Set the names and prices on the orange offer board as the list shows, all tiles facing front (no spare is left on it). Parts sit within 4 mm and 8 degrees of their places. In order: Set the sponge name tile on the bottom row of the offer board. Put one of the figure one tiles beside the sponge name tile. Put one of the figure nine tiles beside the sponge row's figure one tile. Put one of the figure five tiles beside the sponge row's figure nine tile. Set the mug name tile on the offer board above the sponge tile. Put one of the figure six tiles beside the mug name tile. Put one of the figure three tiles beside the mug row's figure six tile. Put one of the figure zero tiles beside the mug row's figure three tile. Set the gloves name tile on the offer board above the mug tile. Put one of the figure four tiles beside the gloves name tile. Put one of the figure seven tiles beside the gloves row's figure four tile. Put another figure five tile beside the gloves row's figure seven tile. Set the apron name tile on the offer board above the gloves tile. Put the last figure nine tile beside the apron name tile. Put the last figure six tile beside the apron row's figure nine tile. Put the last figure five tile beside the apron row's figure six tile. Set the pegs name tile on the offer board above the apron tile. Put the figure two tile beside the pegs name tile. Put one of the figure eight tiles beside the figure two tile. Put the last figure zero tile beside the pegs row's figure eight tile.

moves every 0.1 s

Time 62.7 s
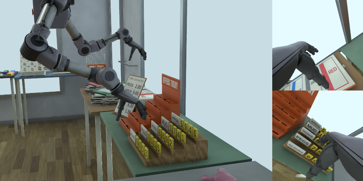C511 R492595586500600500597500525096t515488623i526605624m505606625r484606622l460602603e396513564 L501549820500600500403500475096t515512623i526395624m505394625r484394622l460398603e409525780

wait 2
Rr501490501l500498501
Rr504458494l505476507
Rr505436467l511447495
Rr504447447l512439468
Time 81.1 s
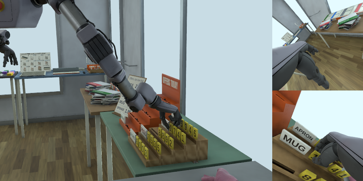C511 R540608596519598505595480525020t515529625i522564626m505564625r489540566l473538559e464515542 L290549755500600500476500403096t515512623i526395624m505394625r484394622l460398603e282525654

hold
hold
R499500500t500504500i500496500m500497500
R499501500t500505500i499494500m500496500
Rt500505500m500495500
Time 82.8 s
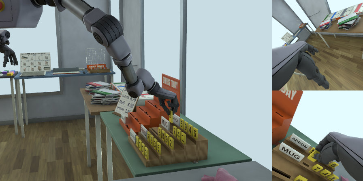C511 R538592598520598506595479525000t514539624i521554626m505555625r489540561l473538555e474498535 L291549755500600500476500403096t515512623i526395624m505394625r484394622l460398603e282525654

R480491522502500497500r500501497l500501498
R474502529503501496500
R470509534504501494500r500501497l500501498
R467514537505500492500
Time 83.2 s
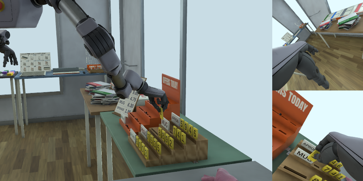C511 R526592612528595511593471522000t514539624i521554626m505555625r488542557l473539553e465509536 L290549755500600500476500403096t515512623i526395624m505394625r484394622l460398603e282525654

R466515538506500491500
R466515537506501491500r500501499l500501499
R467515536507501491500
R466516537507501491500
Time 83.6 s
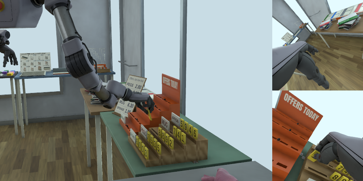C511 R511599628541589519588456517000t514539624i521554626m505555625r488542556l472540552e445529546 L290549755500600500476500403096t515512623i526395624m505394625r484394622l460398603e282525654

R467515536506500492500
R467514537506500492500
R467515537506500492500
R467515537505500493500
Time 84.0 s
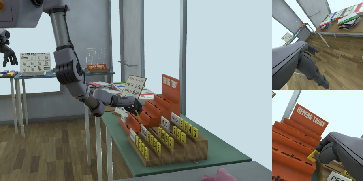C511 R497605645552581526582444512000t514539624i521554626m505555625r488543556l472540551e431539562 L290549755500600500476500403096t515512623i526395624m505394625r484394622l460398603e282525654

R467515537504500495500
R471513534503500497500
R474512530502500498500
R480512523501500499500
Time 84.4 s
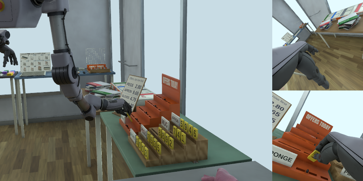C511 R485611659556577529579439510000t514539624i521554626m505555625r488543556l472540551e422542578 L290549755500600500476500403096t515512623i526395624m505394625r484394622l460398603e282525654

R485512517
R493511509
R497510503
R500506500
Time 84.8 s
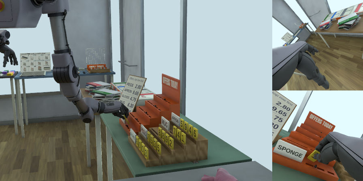C511 R481616663556577529579439509000t514539624i521554626m505555625r488543556l472540551e421542587 L291549755500600500476500403096t515512623i526395624m505394625r484394622l460398603e282525654

hold
R500500500
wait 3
Rt509540476i498474487l500501499
hold
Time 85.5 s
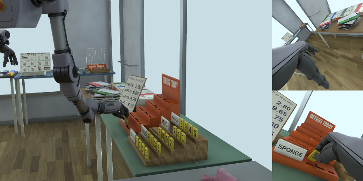C511 R481616663556578529579439510000t514539624i521554626m505555625r488543556l472540551e421542587 L290549755500600500476500403096t515512623i526395624m505394625r484394622l460398603e282525654

hold
R497503499501500499500
R493505498502500498500
R492505497
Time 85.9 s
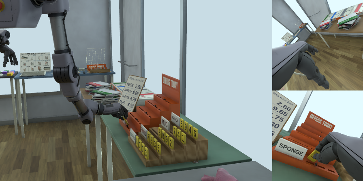C511 R480617663557576530578438509000t515539624i521554626m505554625r488543556l472541551e421542588 L290549755500600500476500403096t515512623i526395624m505394625r484394622l460398603e282525654

R494505497500500500500
R499503497499499504500
R502501498497498508500
R506499499495498513500
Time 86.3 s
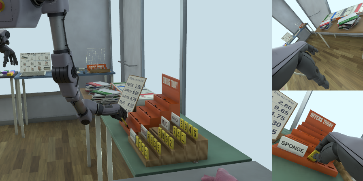C511 R479618661553580529581443511000t515539624i521554626m505554624r488543556l472541551e420542585 L291549755500600500476500403096t515512623i526395624m505394625r484394622l460398603e282525654

R508499502493498516500
R509500505490498515500
R508502507487498514500
R508504508486499513500
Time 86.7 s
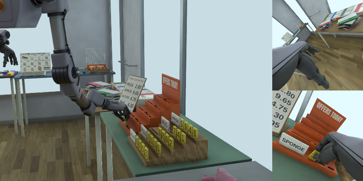C511 R482619663532593518591465520000t515539624i521554626m505554624r488543556l472541551e421542583 L290549755500600500476500403096t515512623i526395624m505394625r484394622l460398603e282525654

R507506507487499512500
R504505504492500508500
hold
hold
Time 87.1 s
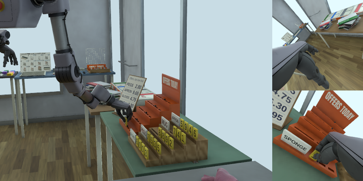C511 R483620665520598507595479524000t515539624i521554626m505554624r488543556l472541551e423542588 L291549755500600500476500403096t515512623i526395624m505394625r484394622l460398603e282525654

hold
R500500500t506532484i498480491m500486492
Rt502512496i499493498m500495498
Rt500499500i500501500m500501500
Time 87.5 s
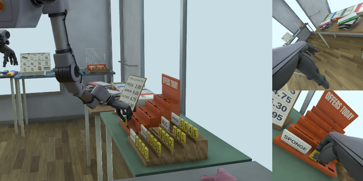C511 R483620665520598506595479524001t515539624i521554626m505555625r488543556l472541551e423542588 L290549755500600500476500403096t515512623i526395624m505394625r484394622l460398603e282525654

R500500500
R500500500
Rt500500499i500501500m500501500
R500499500t500498500i500503500m500503500
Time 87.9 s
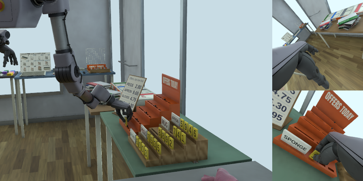C511 R483620665520598506595479524005t515536625i521556626m505556625r488543556l472541551e423542588 L290549755500600500476500403096t515512623i526395624m505394625r484394622l460398603e282525654

R500497500t500494500i501509500m500507500r500499503l500499502
R500492500t501492500i501509499m500509500r500498506l500499504
R500487499t500495500i501506499m500506500r500497507l500499504
R502482497t500498500m500502500r500499506l500499505
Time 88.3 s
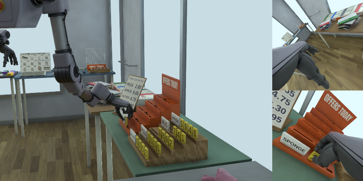C511 R483617665520598507595479524020t515529624i522565625m505565625r489540561l472540554e422542586 L290549755500600500476500403096t515512623i526395624m505394625r484394622l460398603e282525654

R504479493r500500504l500499504
R509483483r500500503l500499504
R514491472499500500500l500499503
R519495462498500500500
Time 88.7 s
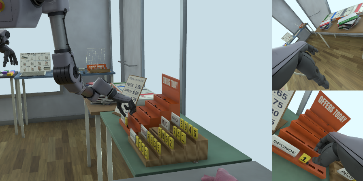C511 R487610657520598506595479524020t515529624i522565625m505565625r489540566l473538559e424542577 L290549755500600500476500403096t515512623i526395624m505394625r484394622l460398603e282525655

R523497457498500499500l500499501
R524497455497500499500
R524496454496500499500
R524496454496500499500
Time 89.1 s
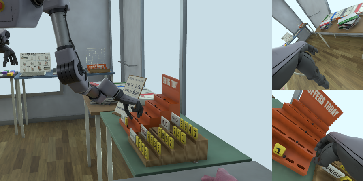C511 R498608637521598502594479525020t515529624i522565625m505564625r489540566l473537560e433538560 L290549755500600500476500403096t515512623i526395624m505394625r484394622l460398603e282525655

R524497454496500500500
R524497453495500500500
R524497454495500499500
R525497453495500499500
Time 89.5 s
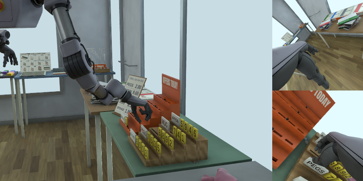C511 R508607617522597495594480527020t515529624i522565625m505564625r489540566l473537560e444529545 L290549755500600500476500403096t515512623i526395624m505394625r484394622l460398603e282525655

R524496454495500499500
R524496455496500499500
R524497454496500499500
R524497454496500499500
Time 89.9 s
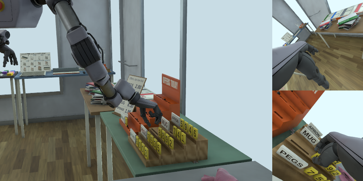C511 R518605599523597490594481528020t515529624i522565625m505564625r489540566l473537560e455516534 L290549755500600500476500403096t515512623i526395624m505394625r484394622l460398603e282525655

R524497454497501499500
R521497458498501500500
R519497462498500500500
R517500468
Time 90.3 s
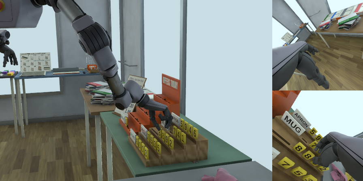C511 R528604579523596486594481529020t515529624i522565625m505564625r489540566l473537560e463504529 L290549755500600500476500403096t515512623i526395624m505394625r484394622l460398603e282525655

R512504476
R507512487
R503519495
R500519499
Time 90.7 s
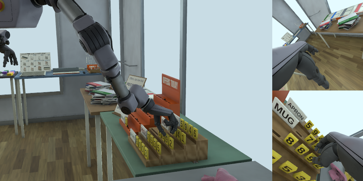C511 R533607570524596485594481529020t515529624i522565625m505564625r489540566l473537560e462507530 L291549755500600500476500403096t515512623i526395624m505394625r484394622l460398603e282525654

R499513500
R500506500
R500502500
hold
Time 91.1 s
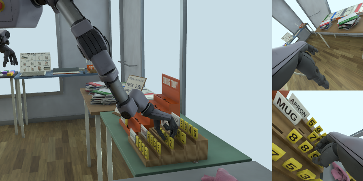C511 R533612570524596485594481529020t515529624i522565625m505564625r489540566l473537560e460510532 L290549755500600500476500403096t515512623i526395624m505394625r484394622l460398603e282525654

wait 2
Rt500504500i500497500m500497500
R499500499t500505500i500496500m500496500
Rt500505500i500495500m500496500
Rt500505500i500495500m500496500
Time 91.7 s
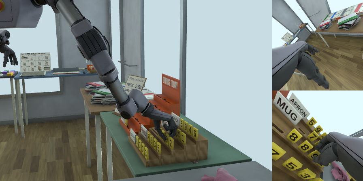C511 R532612570524596485594481529013t515534624i522561625m505561625r489540566l473537560e460510532 L290549755500600500476500403096t515512623i526395624m505394625r484394622l460398603e282525654

Rt500504500i500495500m500496500
Rt500504500i500495500m500496500
Rt500505500i500495500m500496500
R500499500t501500500m500496500
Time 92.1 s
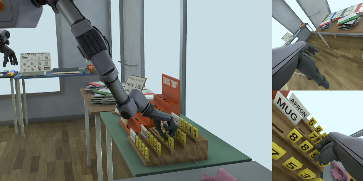C511 R532612570524596485594481529005t515537625i521557626m505557625r489540566l473537560e460510532 L290549755500600500476500403096t515512623i526395624m505394625r484394622l460398603e282525654

R500494500t501508497i500496498m500497498
R500487500t503525489i499488495m500490495r500501498l500500498
R501477500t505540478i499482491m500485490r500500497
R501469501t506542475i498479489m500482489l500500497
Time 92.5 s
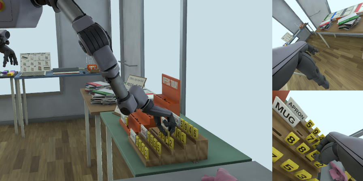C511 R532606570524596485594481529001t514539624i521555625m505556625r489540564l473537558e463504529 L290549755500600500476500403096t515512623i526395624m505394625r484394622l460398603e282525654

R498467504501500499500t507540476i498478489m500481489r500500497
R494469510501500498500r500500497l500500498
R487477521502500497500l500500498
R481486531503500497500r500500497l500500498
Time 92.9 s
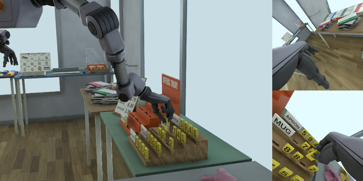C511 R530593575527596487593478529000t514540623i521555625m505556624r489540561l473537556e471491526 L291549755500600500476500403096t515512623i526395624m505394625r484394622l460398603e282525654

R476496539503501495500
R474501543504501493500r500501497l500501498
R472505545505501493500
R472506546506501492500
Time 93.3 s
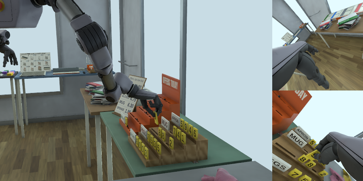C511 R518593593535593492591468526000t514540623i521555625m505556624r488541558l473538553e458508528 L290549755500600500476500403096t515512623i526395624m505394625r484394622l460398603e282525654

R473508545506501491500r500501498l500501498
R473510544506500491500
R473513545507500491500
R474514543507501492500
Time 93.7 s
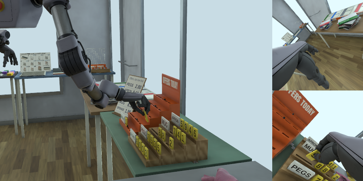C511 R507597613547588500586454521000t514540623i521555625m505556624r488542556l472539552e439528540 L290549755500600500476500403096t515512623i526395624m505394625r484394622l460398603e282525654

R473516544506501492500t508539477r500501500l500501499
R474517544505500492500
R475518542505500494500
R475519542504500495500
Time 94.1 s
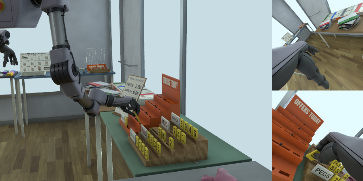C511 R497603631557582506581443516000t514540624i521555625m505555624r488543556l472540551e426539559 L290549755500600500476500403096t515512623i526395624m505394625r484394622l460398603e282525654

R476517539503500496500
R479516536502500498500
R484516528
R488515520
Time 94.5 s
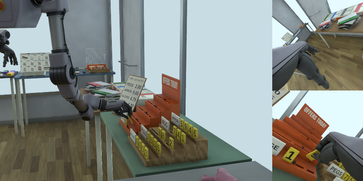C511 R487611648561579508578439514000t514540624i521555625m505555624r488543556l472540551e420542578 L290549755500600500476500403096t515512623i526395624m505394625r484394622l460398603e282525654

R494513511
R498511504
R500506500
hold
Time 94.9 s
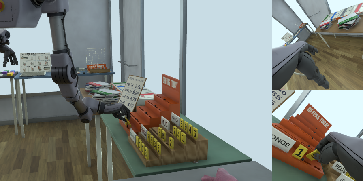C511 R485616652561579508578439514000t514540624i521555625m505555624r488543556l472540551e420542584 L291549755500600500476500403096t515512623i526395624m505394625r484394622l460398603e282525654

hold
hold
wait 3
R497502498501500499500
R493505497502499498500
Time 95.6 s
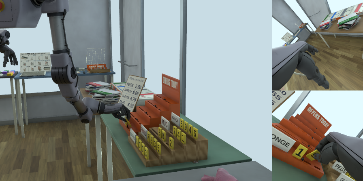C511 R484616651561579509578438513000t514540624i521555625m505555624r488543556l472540551e420542584 L291549755500600500476500403096t515512623i526395624m505394625r484394622l460398603e282525654

R492506497
R494505497500500501500
R498503497499500504500
R502501497498499508500
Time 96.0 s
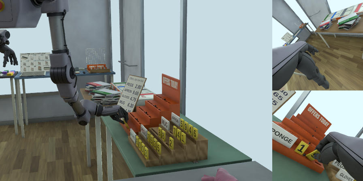C511 R482618650560579510578439513000t514540624i521555625m505555624r488543556l472540551e419542583 L290549755500600500476500403096t515512623i526395624m505394625r484394622l460398603e282525654

R506499499495498513500
R508498502492497515500
R508500505490497515500
R508503507488498514500
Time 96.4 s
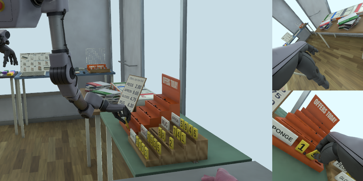C511 R484618651542591503588459522000t514540624i521555625m505555624r488543556l472540551e420542578 L290549755500600500476500403096t515512623i526395624m505394625r484394622l460398603e282525654

R508505508486499514500
R508507507486499513500
R505505504492500508500
hold
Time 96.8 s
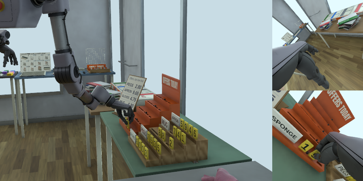C511 R486621653526596488593479529000t514540624i521555625m505555624r488543556l472540551e423542585 L290549755500600500476500403096t515512623i526395624m505394625r484394622l460398603e282525654

R500500500499500500500
hold
hold
Rt506531485i499483492m500486492
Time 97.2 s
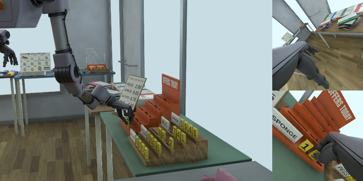C511 R486621653525596486594480529001t514540624i521555625m505555624r488543556l472540551e423542585 L290549755500600500476500403096t515512623i526395624m505394625r484394622l460398603e282525654

Rt502511496i499494498m500495498
R500499500t500499500i500501500m500501500
hold
Ri500501500m500501500
Rt500500499i500501500m500501500
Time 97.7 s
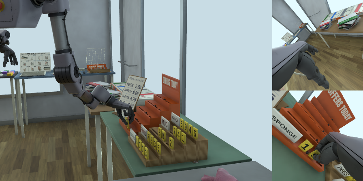C511 R486620653525596486594480529005t514537624i521557625m505557625r488543556l472540551e423542585 L290549755500600500476500403096t515512623i526395624m505394625r484394622l460398603e282525654

R501499500t500498500i500503500m500503500
R500498500t500493500i501507500m500507500r500499503l500499502
R500493500t500492500i501507500m500508500r500498506l500499504
R500487500i500505500m500505500r500497507l500499504
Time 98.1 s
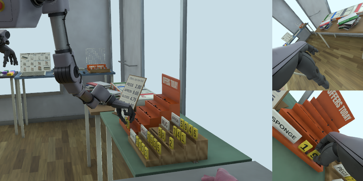C511 R486619653525596487594480529016t514532624i522563625m505563625r488542558l472539552e423542584 L290549755500600500476500403096t515512623i526395624m505394625r484394622l460398603e282525655

R501481497t501497500m500501500r500498506l500499505
R503479493r500499504l500499504
R506484483r500500503l500499504
R510492472
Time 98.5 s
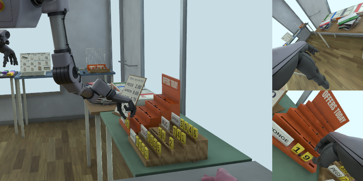C511 R488611649525596487594480529021t515529624i522565625m505564625r489540565l473538558e423542577 L290549755500600500476500403096t515512623i526395624m505394625r484394622l460398603e282525654

R514497462499500500500
R516498456498500499500
R517498453497500499500
R518499452496500499500
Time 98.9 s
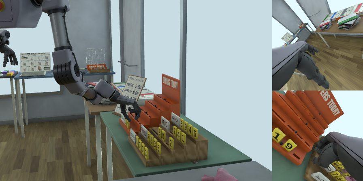C511 R494610630526595484593480529021t515529624i522565625m505564625r489540566l473538559e429539561 L290549755500600500476500403096t515512623i526395624m505394625r484394622l460398603e282525655

R518499452496501499500
R517499452496501499500
R517499452495500499500
R518499452495500499500
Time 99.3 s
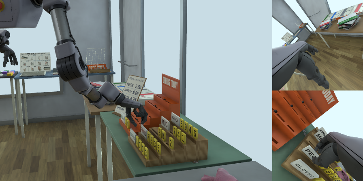C511 R501609612527594479593480530021t515529624i522565625m505564625r489540566l473538559e437531545 L290549755500600500476500403096t515512623i526395624m505394625r484394622l460398603e282525655

R518499452495500499500
R517498453495500499500
R517498453495500500500
R518499451496500500500
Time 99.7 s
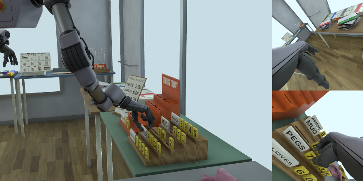C511 R510608587528592471593482532021t515529624i522565625m505564625r489540566l473538559e445521533 L290549755500600500476500403096t515512623i526395624m505394625r484394622l460398603e282525655

R518499451497500499500
R517499452497500499500
R516499456
R515499460498501500500
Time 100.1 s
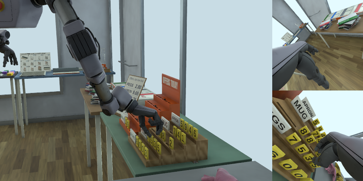C511 R518608566529590468593482533021t515529624i522565625m505564625r489540566l473538559e452509525 L290549755500600500476500403096t515512623i526395624m505394625r484394622l460398603e282525655

R511501468
R509505475
R505513486
R502520495
